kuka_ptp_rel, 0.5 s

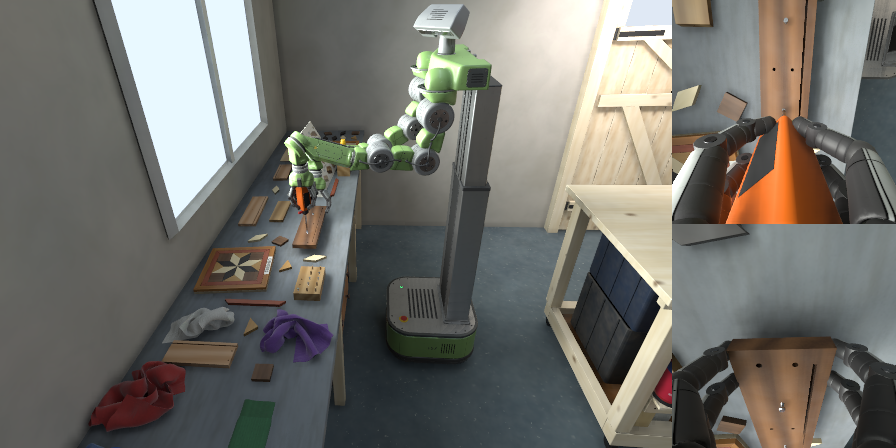R joints -22 20 34 45 51 -112 -119, 564 70 861, 1 27 -96, -100 2 0, 89, tips 19 -54 148, 18 51 147, -18 51 147, -18 -54 147. L joints 11 10 75 25 59 -144 46, 570 281 998, 0 -4 -100, -100 1 0, 14, tips 19 15 144, 18 -15 145, -18 -20 145, -18 20 146. Torso joints 736. Base. Camera 272 1643 1729, 11 -85 -51, -99 -10 -5

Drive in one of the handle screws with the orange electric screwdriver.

R: PTP_REL {A1 0.00, A2 -0.05, A3 0.04, A4 0.03, A5 0.01, A6 -0.02, A7 0.02}
R: GRIP(74.2)
L: PTP_REL {A1 0.00, A2 -0.05, A3 0.06, A4 0.02, A5 0.01, A6 -0.01, A7 0.01}
L: GRIP(0.0)
L: SET_thumb({thumb_x 0.0, thumb_y 0.1, thumb_z 1.1})
